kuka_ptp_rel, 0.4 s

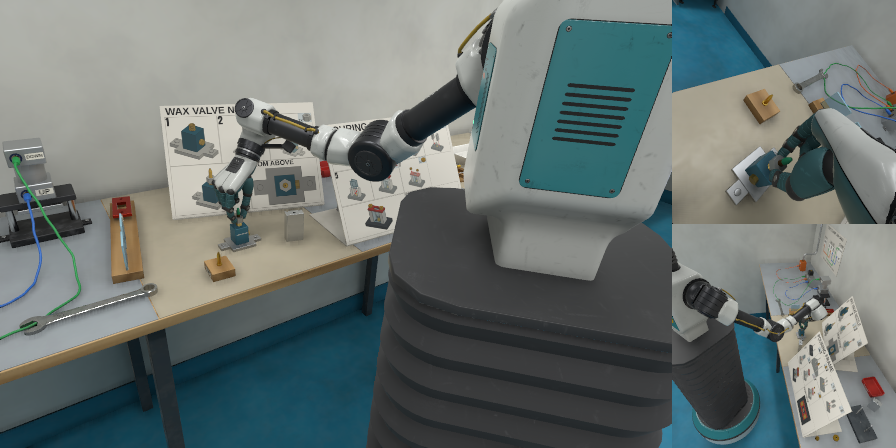R joints 37 23 62 55 -93 -77, 534 -326 896, 0 0 -100, 34 94 0, 7, tips 15 31 125, 15 61 125, 7 45 63, -10 42 56, -22 42 51. Torso joints 436. Base. Camera 130 533 1382, 17 -87 -47, -97 -22 5

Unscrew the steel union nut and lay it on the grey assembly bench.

PTP_REL {A1 -14.97, A2 -1.45, A3 21.81, A4 -16.94, A5 17.46, A6 45.76}
GRIP(16.6)
SET_thumb({thumb_x -0.6, thumb_y -7.8, thumb_z 0.3})
SET_index({index_x -1.0, index_y 9.7, index_z 0.2})
SET_middle({middle_x 0.0, middle_y -3.1, middle_z 4.0})
SET_ring({ring_x 0.1, ring_y -2.4, ring_z 2.8})
SET_little({little_x -0.6, little_y 0.8, little_z 3.3})
